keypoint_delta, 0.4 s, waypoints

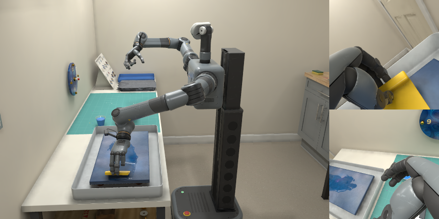R -183 378 1878, 37 62 -69, -93 30 -23, 78, tips 17 -1 123, 28 94 125, 6 94 125, -13 40 67. L -207 685 1116, -3 94 -34, 4 34 94, 15, tips 17 -34 122, 25 -65 125, 6 -65 125, -14 -43 56. Base. Camera 764, 0 34 94, 100 0 0

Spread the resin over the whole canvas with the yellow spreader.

R500500500505498501496501499t500500501i500500500r500500500 L522501587493494486490503514t502484494i499511496m500509497r500500500 B500500500
